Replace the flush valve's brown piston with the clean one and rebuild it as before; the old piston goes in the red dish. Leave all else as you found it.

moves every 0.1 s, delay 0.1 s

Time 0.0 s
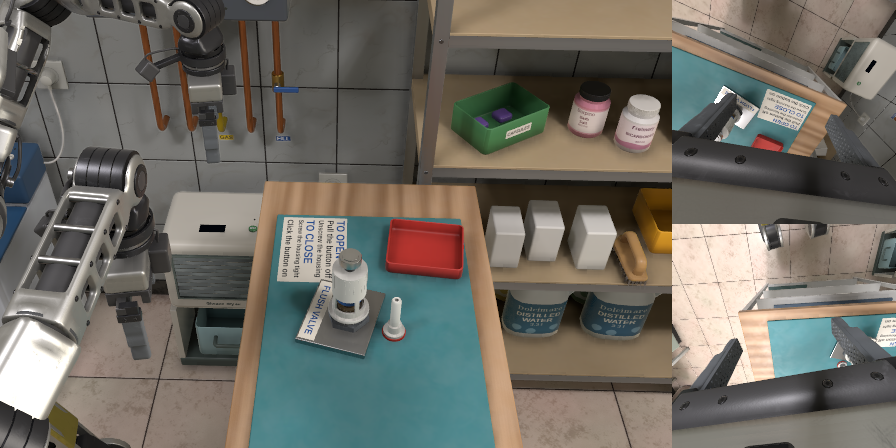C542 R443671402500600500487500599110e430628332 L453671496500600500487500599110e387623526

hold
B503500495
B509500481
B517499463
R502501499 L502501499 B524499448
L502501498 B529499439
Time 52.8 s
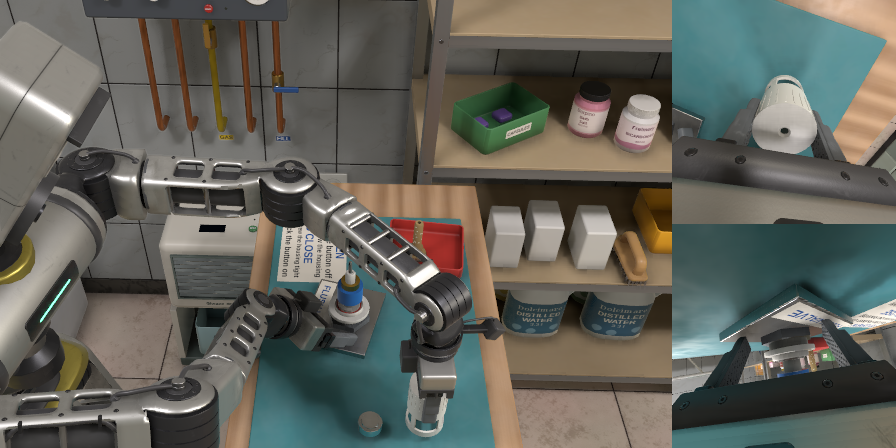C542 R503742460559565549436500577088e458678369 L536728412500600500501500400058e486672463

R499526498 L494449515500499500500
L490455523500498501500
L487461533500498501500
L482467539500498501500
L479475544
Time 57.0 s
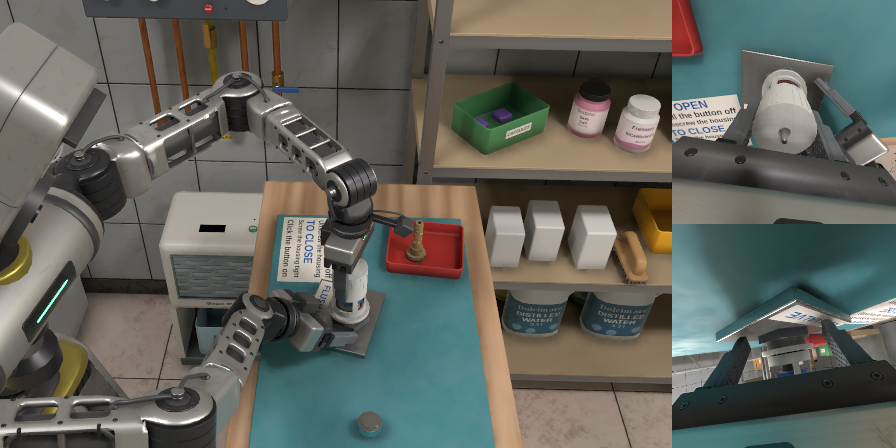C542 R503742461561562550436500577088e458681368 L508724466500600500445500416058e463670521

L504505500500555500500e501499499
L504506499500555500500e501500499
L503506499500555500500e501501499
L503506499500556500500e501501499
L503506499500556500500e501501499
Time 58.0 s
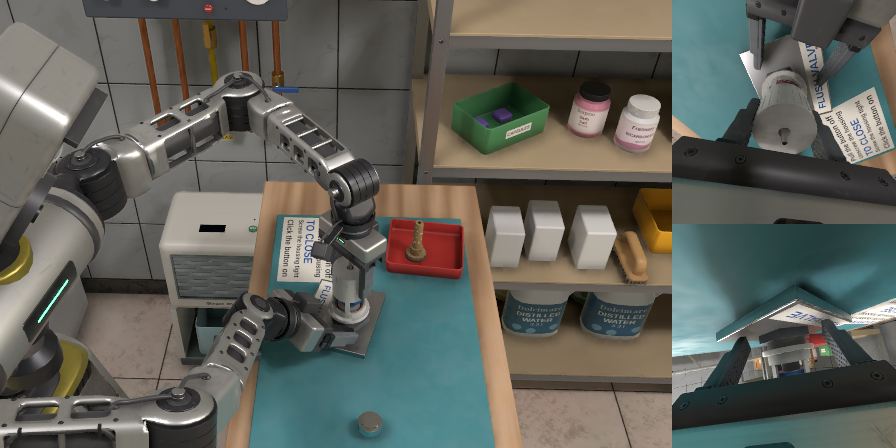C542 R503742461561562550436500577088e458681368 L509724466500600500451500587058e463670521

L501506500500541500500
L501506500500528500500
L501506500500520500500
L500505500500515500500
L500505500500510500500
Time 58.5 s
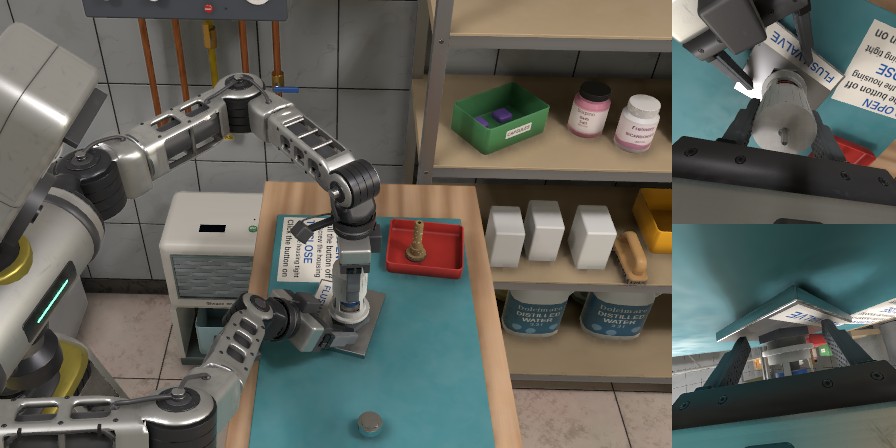C542 R503742461561562550436500577088e458681368 L509724465500600500494500600058e463670521

hold
hold
L500506501500510500523
hold
L501505501
hold
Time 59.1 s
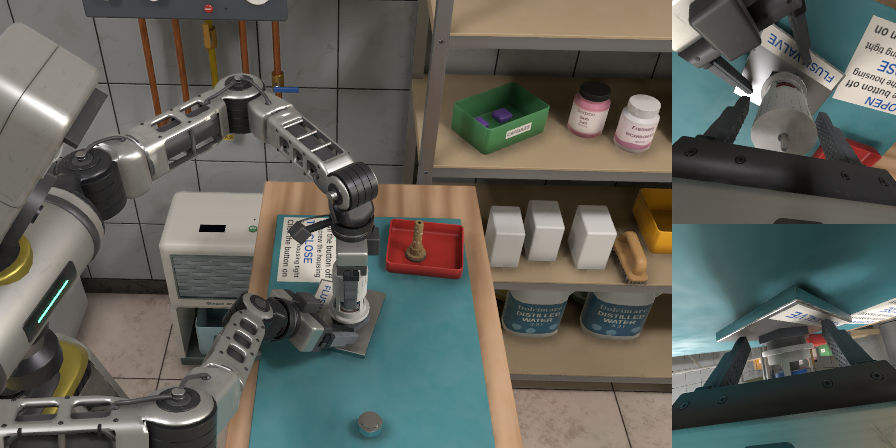C542 R503742461561562550436500577088e458681368 L509725465500600500501500600081e463671521

L503499500
L502488501
L502474501
L503463501e501486498
L503460497e504482494
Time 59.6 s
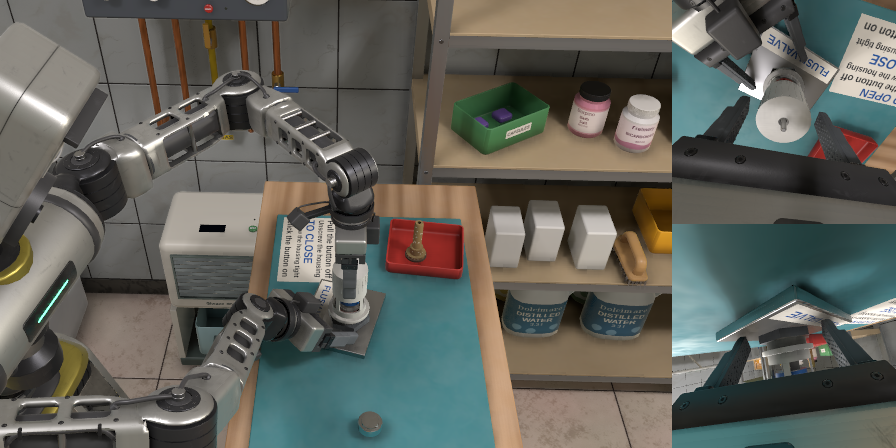C542 R503742461561562550436500577088e458681368 L509717465501600500503500600081e463669521

L505469483e512486486
L507482466500501501500
L509495455500502501500
L509503452500502500500
L509508451500502500500
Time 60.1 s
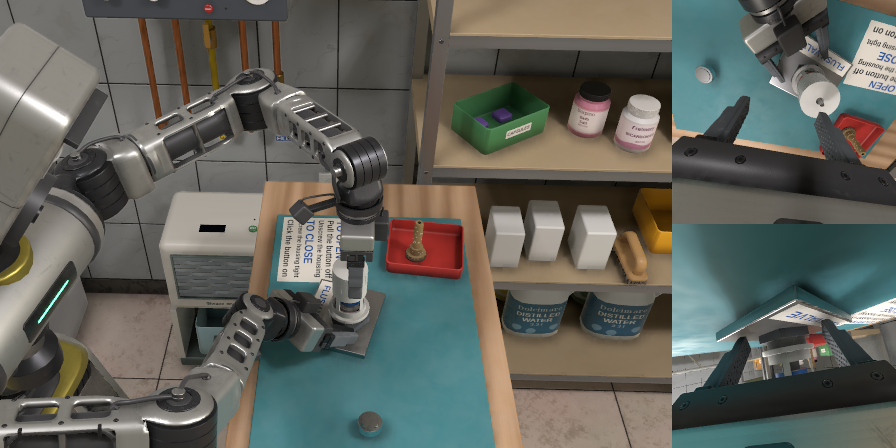C542 R503742461561562550436500577088e458681368 L511705447500600500505500600081e473662507

L509512451500502500500
L510517452500502500500
L509522454499502500500
L508527458499502500500
L508533462499502500500
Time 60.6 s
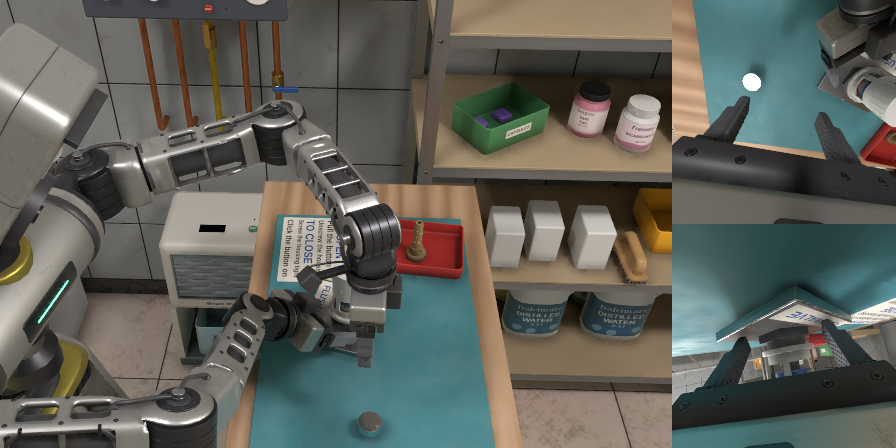C542 R503742461561562550436500577088e458681368 L514712423500600500509500600081e482664489

L507540469499502500500e507514472
L506544477500502500500
L504539487500502500500
L503531495
L503518500
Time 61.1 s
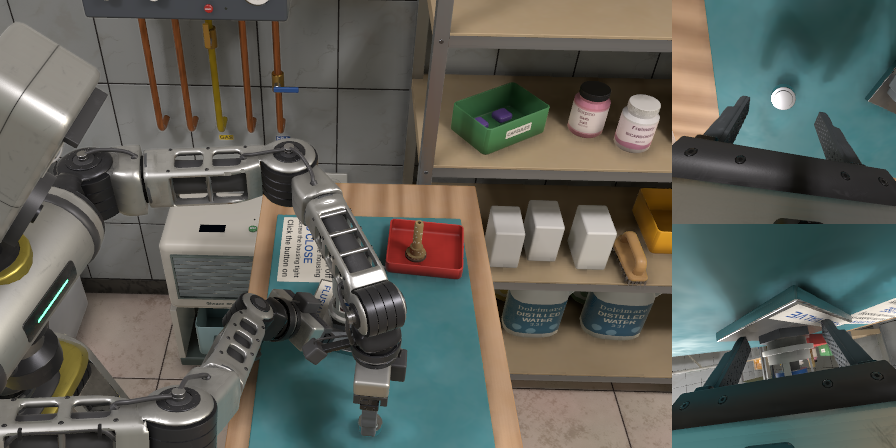C542 R503742461561562550436500577088e458681368 L516732410500600501512499599081e485672475

hold
hold
hold
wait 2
L503513501
L504524502
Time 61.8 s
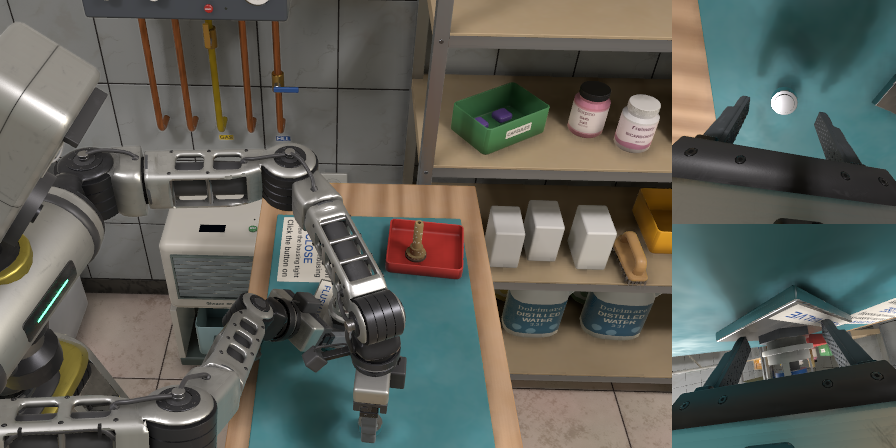C542 R503742461561562550436500577088e458681368 L516736410501600500512500599081e485675474

L503528502
L502525501
L502516501
hold
hold
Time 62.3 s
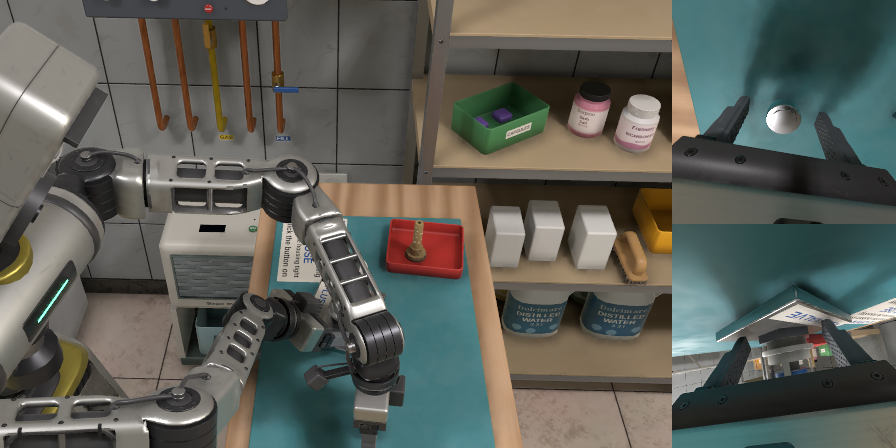C542 R503742461561562550436500577088e458681368 L516746410501600500512499599081e485679474

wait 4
L501502500
hold
hold
hold
L502502501500500501460
L502502501500500501460
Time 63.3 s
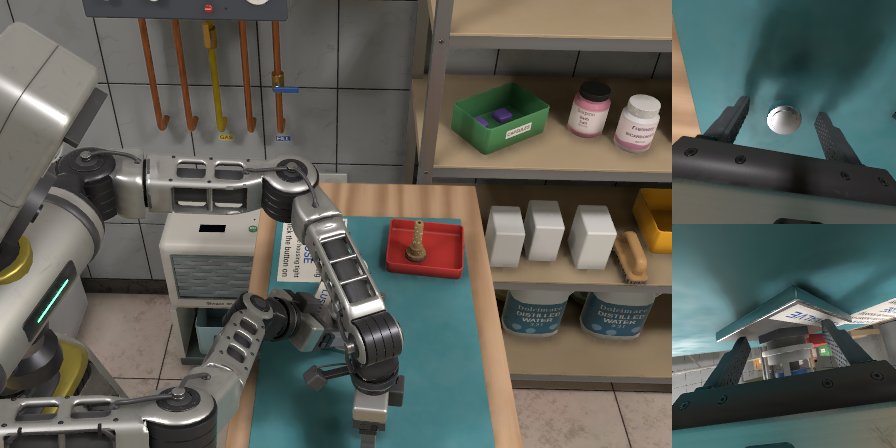C542 R503742461561562550436500577088e458681368 L516746410501600500512499599081e485679474

L503502501499500500460
L503502501499500500460
L502502501500500501462
hold
L502496501
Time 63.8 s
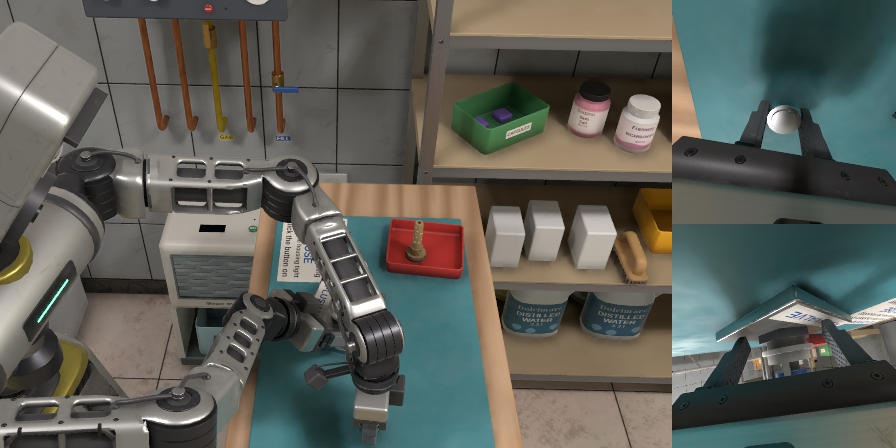C542 R503742461561562550436500577088e458681368 L516746410500600500512500599036e485679474

L502487501
L502475502
L502463504
L501455508
L500454514
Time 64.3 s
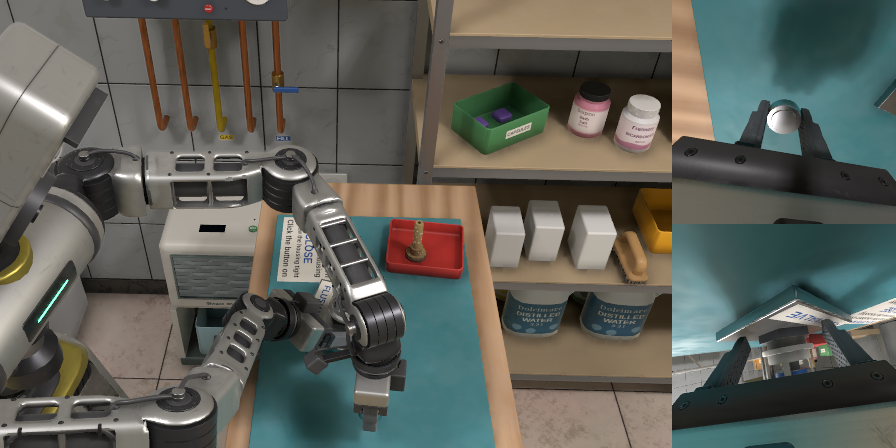C542 R503742461561562550436500577088e458681368 L516734410500600500512500599036e485674475

L500457521
L500461527
L498465532
L497470538
L497475542
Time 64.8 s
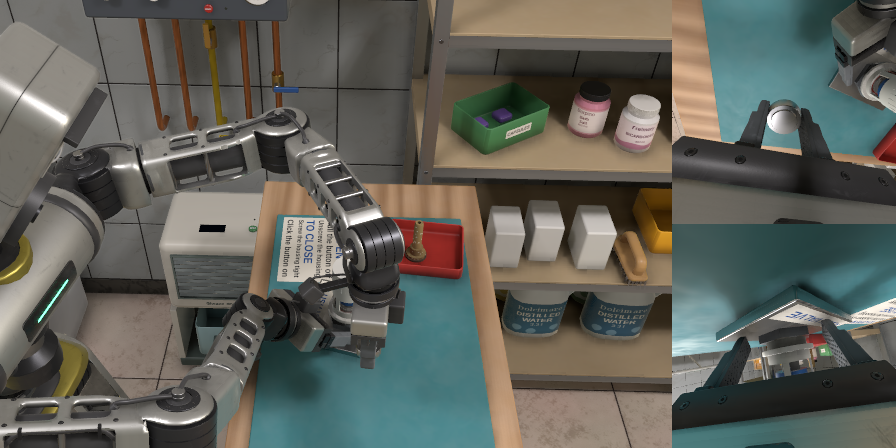C542 R503742461560562551436500577088e458681368 L514711422500600500512500599036e483663487

L497481545e484491535
L497486547e482493535
L497491549
L497498549
L496505549
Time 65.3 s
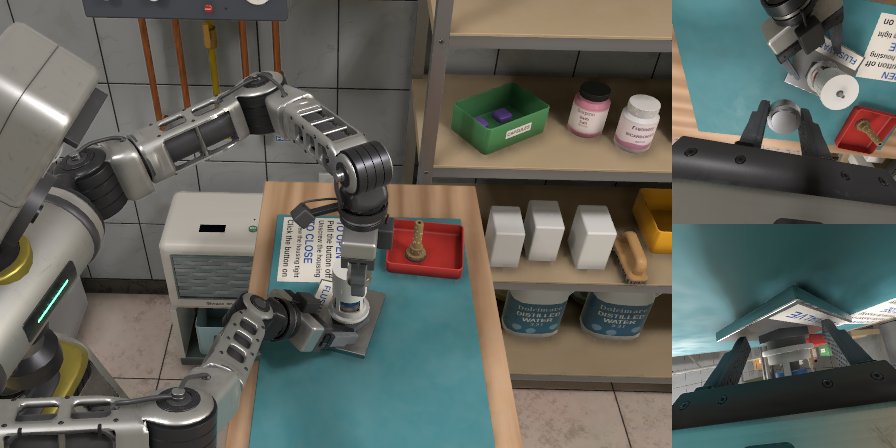C542 R503742461560562551436500577088e458681368 L511699449500600500512500599036e471661510

L497511542
L499516530
L501515517
hold
hold
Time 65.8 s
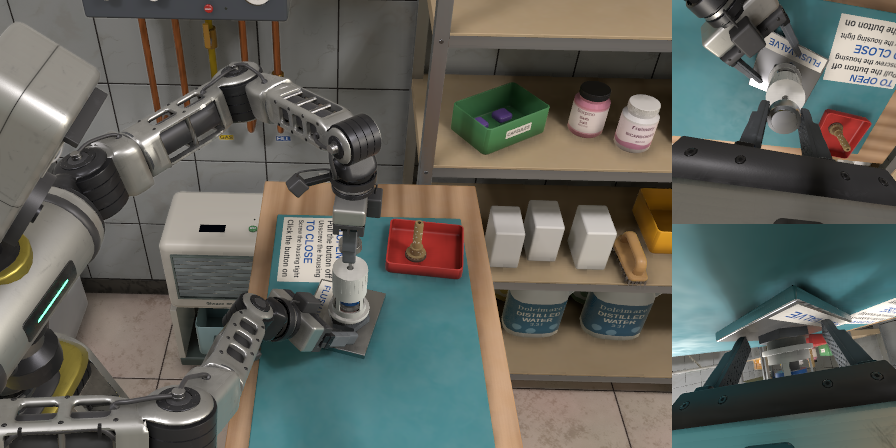C542 R503742461560562550436500577088e458681368 L509704465500600500512500599036e464664520

L503502500500500500500
L503502501
L503505501
L503511501
L503515501
